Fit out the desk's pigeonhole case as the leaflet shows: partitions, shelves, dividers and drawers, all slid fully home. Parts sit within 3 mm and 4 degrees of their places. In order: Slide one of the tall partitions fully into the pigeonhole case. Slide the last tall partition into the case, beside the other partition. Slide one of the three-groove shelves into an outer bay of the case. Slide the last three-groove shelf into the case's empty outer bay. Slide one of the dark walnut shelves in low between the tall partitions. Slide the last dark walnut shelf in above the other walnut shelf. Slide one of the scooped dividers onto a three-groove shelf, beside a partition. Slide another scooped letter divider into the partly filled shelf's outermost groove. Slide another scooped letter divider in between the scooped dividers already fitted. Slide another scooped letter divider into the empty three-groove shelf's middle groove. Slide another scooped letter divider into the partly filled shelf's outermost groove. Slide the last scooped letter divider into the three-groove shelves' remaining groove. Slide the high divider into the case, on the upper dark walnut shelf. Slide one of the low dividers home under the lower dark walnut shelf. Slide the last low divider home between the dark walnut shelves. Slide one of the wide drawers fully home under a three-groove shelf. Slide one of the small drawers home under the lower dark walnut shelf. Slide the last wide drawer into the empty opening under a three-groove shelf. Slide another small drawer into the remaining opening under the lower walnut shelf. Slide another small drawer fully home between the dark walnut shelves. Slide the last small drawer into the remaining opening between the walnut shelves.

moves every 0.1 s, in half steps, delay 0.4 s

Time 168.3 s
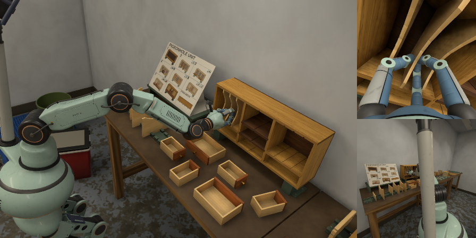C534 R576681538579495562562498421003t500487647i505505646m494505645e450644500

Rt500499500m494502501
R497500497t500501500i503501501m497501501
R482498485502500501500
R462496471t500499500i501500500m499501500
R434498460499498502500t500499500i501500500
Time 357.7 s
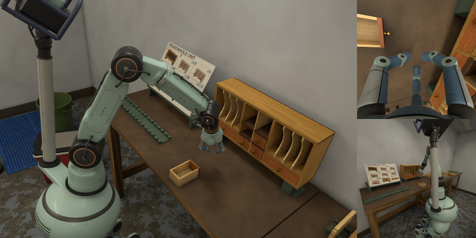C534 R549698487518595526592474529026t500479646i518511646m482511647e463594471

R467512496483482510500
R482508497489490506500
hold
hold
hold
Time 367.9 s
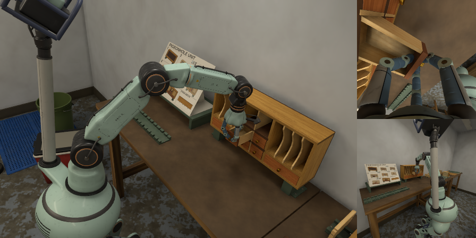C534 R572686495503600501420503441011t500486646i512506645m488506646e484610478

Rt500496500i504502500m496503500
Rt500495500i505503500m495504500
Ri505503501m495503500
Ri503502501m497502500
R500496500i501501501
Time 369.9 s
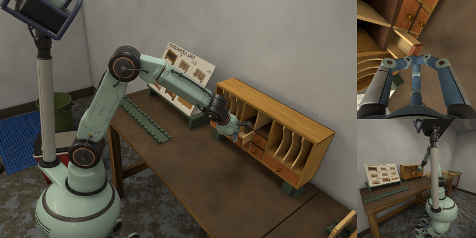C534 R572679489551577537438563454000t500492644i506503643m494503643e462593470

R522542511506500490500
R539534526
R552514538
R556502544
R553500540
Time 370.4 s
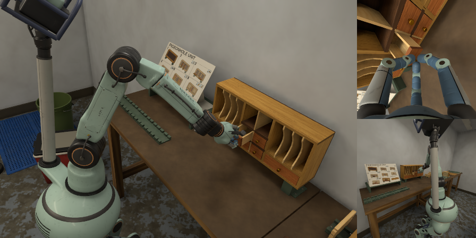C534 R573684487563563545449578462007t500488646i510506647m490505646e461593468

R542498530
R528498522
R520500514
R516500513
hold
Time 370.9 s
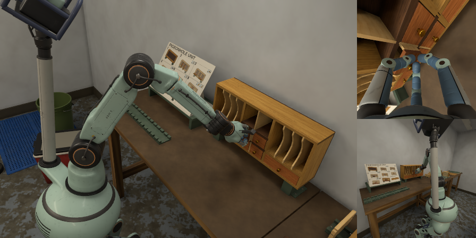C534 R586687497564562546450578463007t500489646i510506647m490506647e473600470

hold
Rt500498501
R502500501t500497502
R499498497
R484490481t500496502
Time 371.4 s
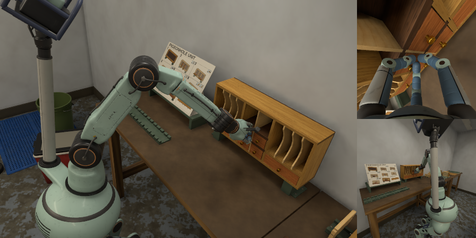C534 R590687500564562546451579463006t500490646i510506647m490506647e476602472

R468482462t500491501i505503500m495503500
R453490434t500482500i515509500m485509500
R442506413t500476499i522513500m478513500
R443518400t500482499
R444526396m489506500
R445528399
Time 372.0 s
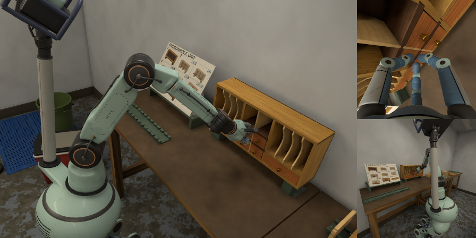C534 R586684494564562546451579463014t500483647i512507647m488507646e473600470

R448528404
R458522426
R472516450
R486508475
R497502492
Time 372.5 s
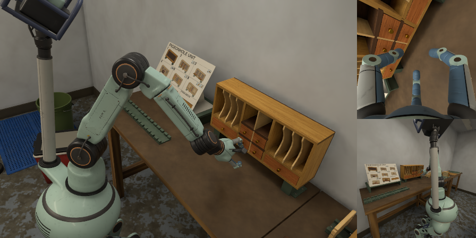C534 R570690467564561546451579463059t500462646i532519647m467519647e467595462

hold
hold
R500500500
hold
hold
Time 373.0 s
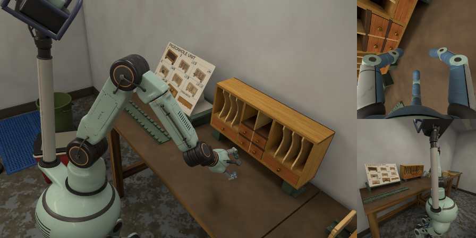C534 R565692457564562546451579463060t500462646i533519647m467519647e467595458

hold
hold
hold
hold
hold
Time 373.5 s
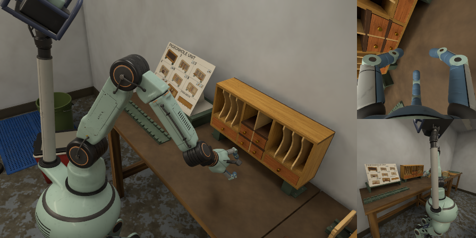C534 R565693457564562546451579463060t500462646i533519647m467519647e467595458

hold
hold
hold
hold
hold
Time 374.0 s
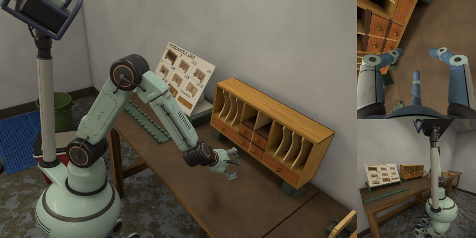C534 R565693457564562546451579463060t500462646i533519647m467519647e467595458

done
